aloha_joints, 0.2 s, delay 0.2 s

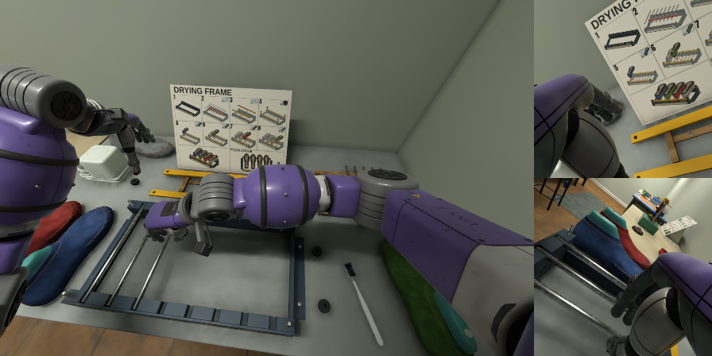R joints 80 13 -86 102 47 -43 15, 380 198 106, 7 23 -97, 22 94 24, 20, tips 15 29 124, 24 64 126, 7 64 126, -10 40 66. L joints 62 37 -18 108 36 -96 25, 552 250 229, 0 0 -100, -100 0 0, 96, tips 15 12 123, 21 -106 124, 4 -106 125, -12 -107 122. Torso joints 466. Base. Head -7 49. Camera 147 -10 551, 66 -9 -75, -13 -99 0
[1.076, 0.644, -0.319, 1.883, 0.629, -1.681, 0.440, 1.00, 0.015, 0.012, 0.123, 0.021, -0.106, 0.124, 0.004, -0.106, 0.125, -0.012, -0.107, 0.122, 1.394, 0.235, -1.499, 1.785, 0.814, -0.746, 0.259, 0.21, 0.015, 0.029, 0.124, 0.024, 0.064, 0.126, 0.007, 0.064, 0.126, -0.010, 0.040, 0.066, 0.466, 0.000, 0.000, 0.000, -0.130, 0.848]

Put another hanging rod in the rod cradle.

[1.077, 0.643, -0.320, 1.884, 0.628, -1.682, 0.441, 1.00, 0.015, 0.012, 0.123, 0.021, -0.106, 0.124, 0.004, -0.106, 0.125, -0.012, -0.107, 0.122, 1.464, 0.513, -1.517, 1.869, 1.091, -0.634, 0.004, 0.21, 0.015, 0.029, 0.124, 0.024, 0.064, 0.126, 0.007, 0.064, 0.126, -0.010, 0.040, 0.065, 0.466, 0.000, 0.000, 0.000, -0.130, 0.848]
